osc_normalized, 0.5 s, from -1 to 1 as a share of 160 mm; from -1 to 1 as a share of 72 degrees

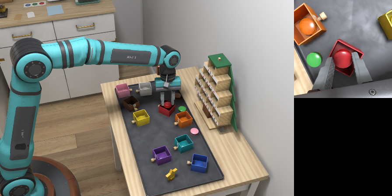R 762 154 61, -2 -21 -98, -100 8 0, 34. Camera 487 -849 1050, 13 72 -68, 98 -18 -1

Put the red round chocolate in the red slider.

[-0.004, 0.008, -0.048, 0.005, -0.008, 0.000, 0.43]
